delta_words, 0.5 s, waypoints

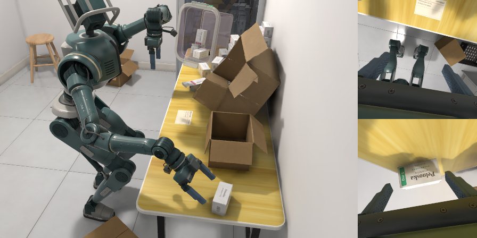R 106 812 791, 73 63 -26, 34 -1 94, 110. L -100 594 1376, 0 100 0, -14 0 -99, 110. Camera 873, 1 55 83, 100 -1 0

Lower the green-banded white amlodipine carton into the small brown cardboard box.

R right 23 down 27 near 3 tipleft 1 L right 0
